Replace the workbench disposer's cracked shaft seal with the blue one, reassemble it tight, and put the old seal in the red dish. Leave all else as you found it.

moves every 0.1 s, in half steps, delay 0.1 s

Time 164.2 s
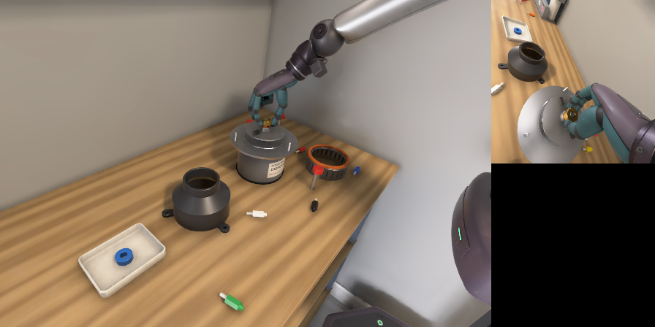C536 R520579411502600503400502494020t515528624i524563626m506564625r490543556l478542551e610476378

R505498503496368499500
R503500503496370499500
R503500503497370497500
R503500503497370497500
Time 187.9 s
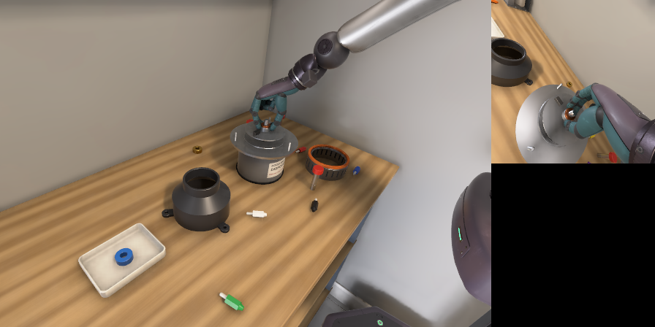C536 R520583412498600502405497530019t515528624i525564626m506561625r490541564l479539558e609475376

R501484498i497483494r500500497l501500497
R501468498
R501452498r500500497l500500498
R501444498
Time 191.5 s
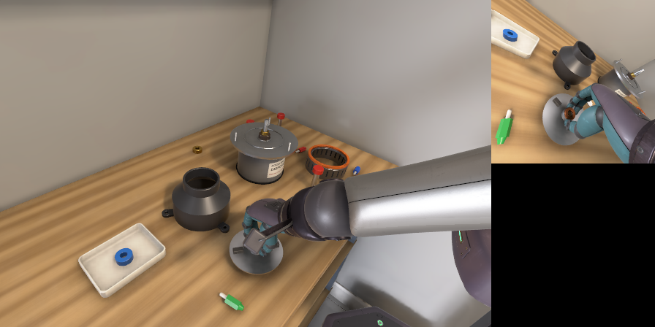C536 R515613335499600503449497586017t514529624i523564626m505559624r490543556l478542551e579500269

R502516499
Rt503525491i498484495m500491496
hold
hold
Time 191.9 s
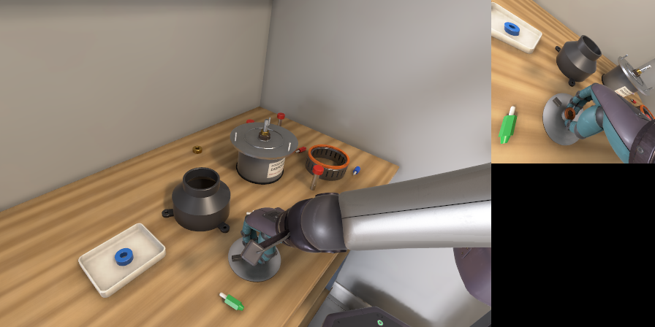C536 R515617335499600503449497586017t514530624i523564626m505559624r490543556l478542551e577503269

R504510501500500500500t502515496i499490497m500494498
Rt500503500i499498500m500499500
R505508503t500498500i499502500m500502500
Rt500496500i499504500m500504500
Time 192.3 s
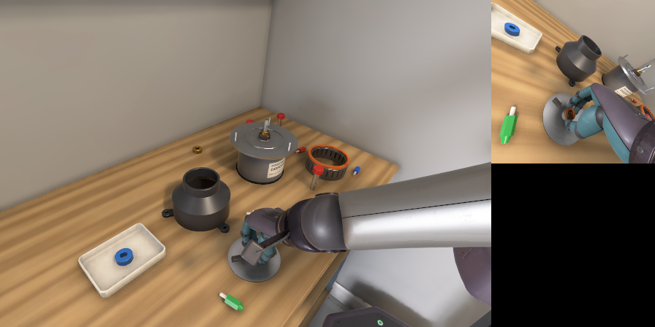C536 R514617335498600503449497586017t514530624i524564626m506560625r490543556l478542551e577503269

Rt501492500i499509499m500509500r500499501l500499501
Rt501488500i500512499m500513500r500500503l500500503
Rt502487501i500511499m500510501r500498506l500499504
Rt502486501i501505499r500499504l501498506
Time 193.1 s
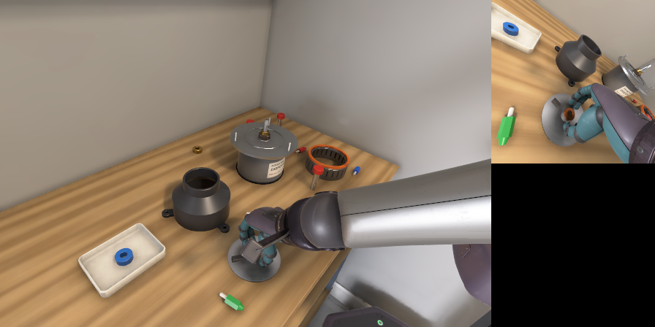C536 R514617335498600502450497586040t515520624i523576625m506574626r490540563l478540557e577503270

R504452499t501521496i499492498m500490497r500501498l501500498
R504418509t499501501i500498500m500501501r500500501l500500501
R505404528t499493501
R507412560m500507502l500500502
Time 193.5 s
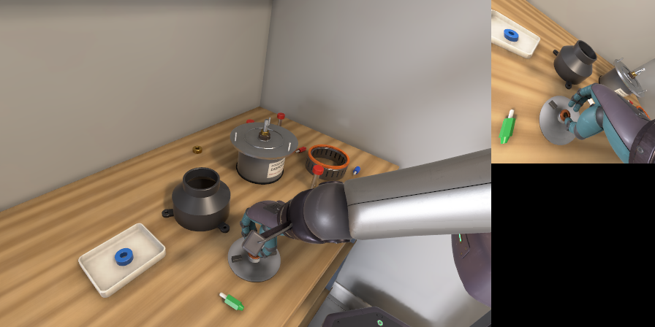C536 R515610335499600503449497586021t516532622i523570625m506567623r490540563l479540557e581498270

R509430591
R510442609t500498500
R511444613502502499500
R511444615
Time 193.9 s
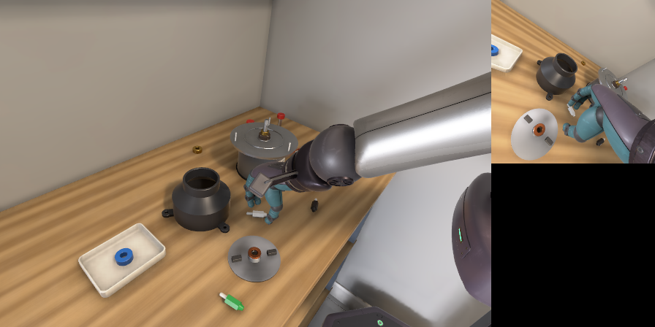C536 R516596348499600503449497586038t515521624i523573626m506574626r490540566l479539559e582486281

R513444614
R511444615
R513446612
R511444613
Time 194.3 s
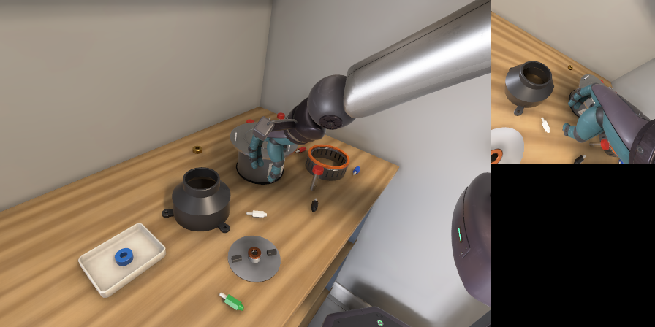C536 R517586369499600503450497587038t515520624i523573626m506574626r490540566l479539559e581477297

R513446612500502500500
R511444615
R511448615
R511456615
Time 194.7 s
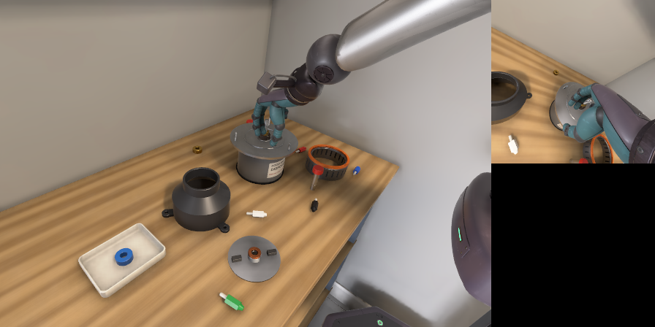C536 R518576389499600503451497587038t515520624i523573626m506574626r490540566l479539559e582471314

R513472604
R510502580
R509520549
R504522524
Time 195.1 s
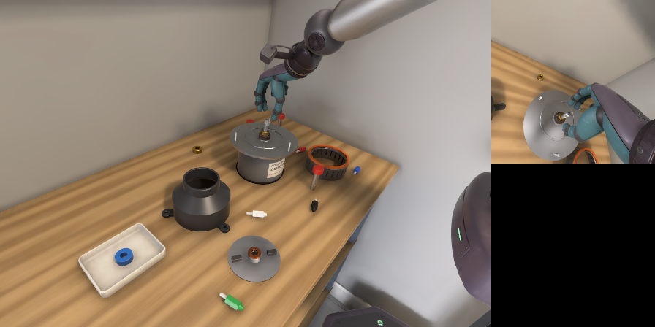C536 R520571408499600503451497587038t515520624i523573626m506574626r490540566l479539559e583470328

hold
hold
hold
R504514501t500501500m500499500
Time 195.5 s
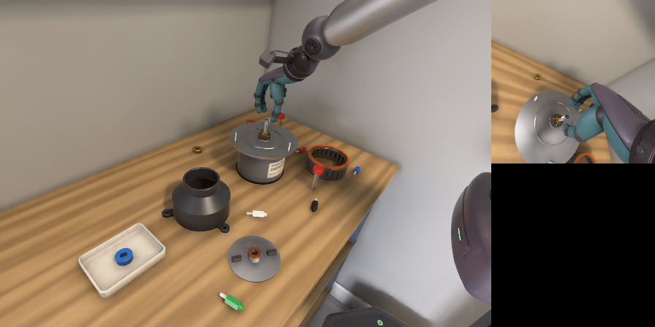C536 R520574411499600504451497587038t515520624i523573626m506574626r490540566l479539559e581471331

R504530501
R504548501
R502552501
R502550501
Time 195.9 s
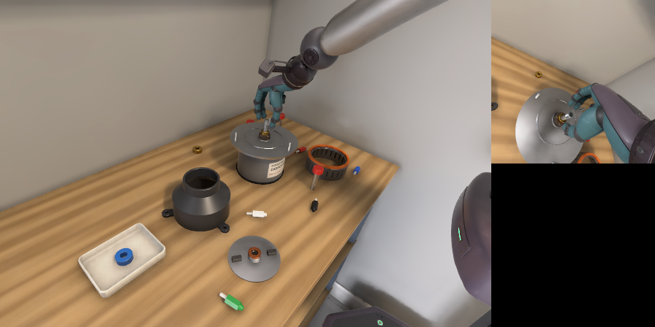C536 R520580411499600504451497587037t515521624i523573626m506573625r490540566l479539559e579473332

R504540501
R504524501
hold
hold
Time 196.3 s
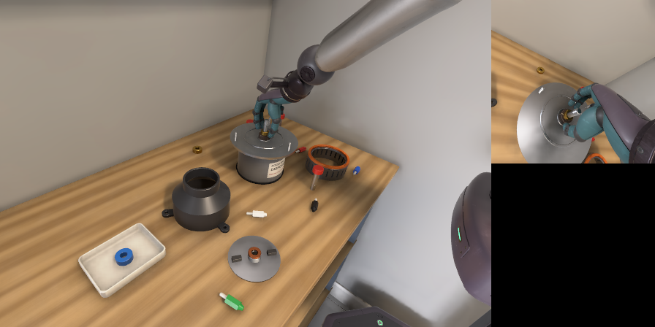C536 R520586411499600504451497587037t515521624i523573626m506573625r490540566l479539559e574476334

hold
Rt500505500i500493500m500494500
Rt500511500i500487500m500488500
Rt500511500i500487500m500487500
Rt500511500i500493499
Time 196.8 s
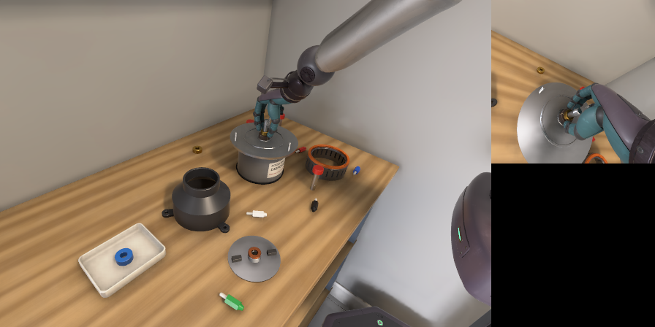C536 R520587411499600504451496587022t515528624i524564626m506565626r490540566l479539559e574476334

Rt500498500m500494499
R502500499t501503498i500496498m500497498
Rt501509497i499494499m500495497r500500498l500500498
Ri499494498r500500497
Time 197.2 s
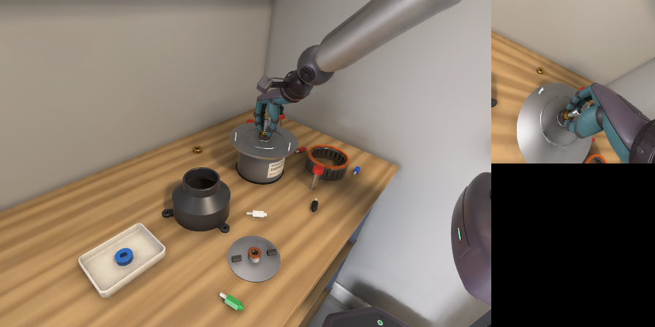C536 R520586412499600504451496587017t515529624i524561625m506561626r490540566l479539559e574476334

Rt501511497i499494498m499494497l501500497
R502496499t502512497i499492498r500500497
R502490501t502513496m500495498r500500497l501501498
R502470501i498491497l500500498
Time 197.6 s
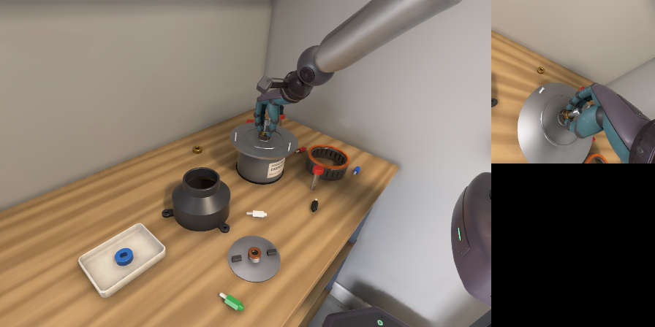C536 R520586411499600504451497587014t515531624i524560625m506559624r490540562l479540556e574476334

R502448499i498491497r500500497l500500498
R502428499
R503420495502502499500r500501497l500501498
R511426479502506499500
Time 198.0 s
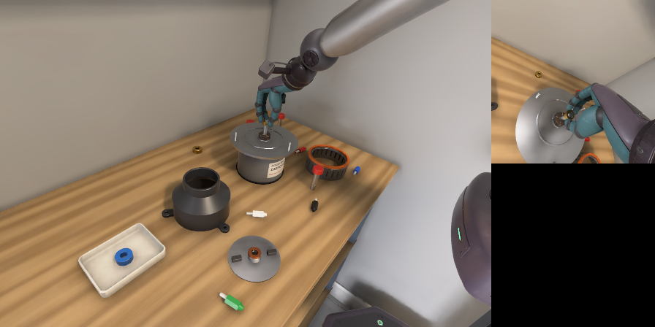C536 R520577411499600504451496587014t515530624i524560625m507559624r491540559l479540554e578473332

R520446458500514500500
R533486429500522500500r499501499l500501498
R541524411500528500500
R546546397502532499500
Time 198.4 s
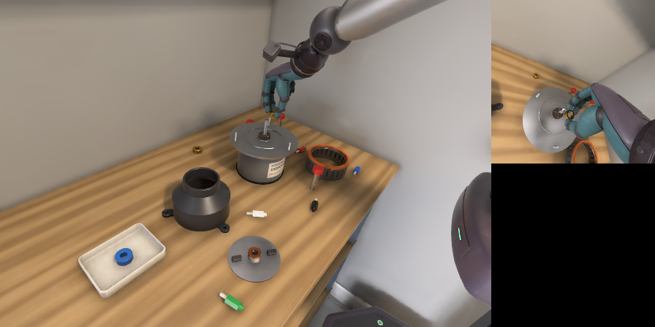C536 R524570403500600504459496591014t515531624i524560626m507559624r490541557l478541552e584470322

R548552397502534499500r500501499
R547558401502534499500e489546385
R546568406502532499500e487552396
R542580415499528498500r500502499e482560407
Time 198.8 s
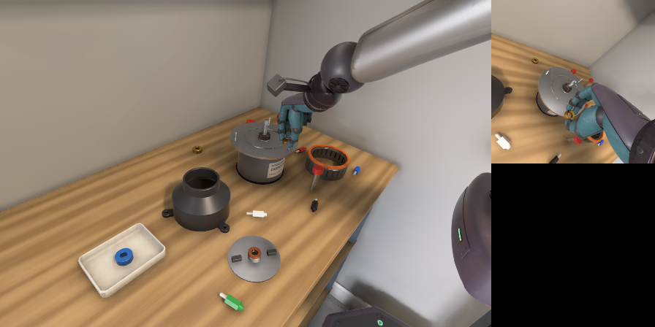C536 R532580384500600505479495598014t515531624i524560626m507559624r490542556l478542551e582476300

R538590424499524498500e473568418
R529602443500518500500
R519612462500512500500
R514614482500508500500
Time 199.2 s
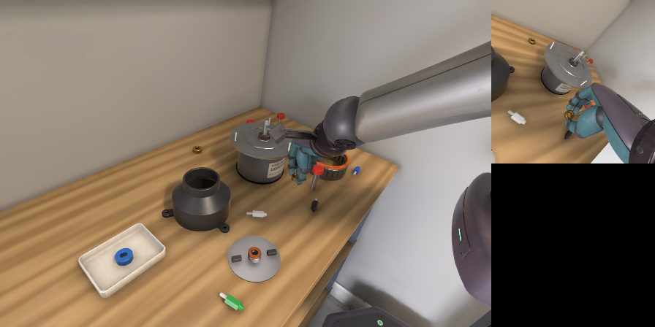C536 R538597372502600506493494600014t515531624i524560626m507559624r490543556l478542551e577488284

R508606492
R505584497
R504562499498500501500
R502534501
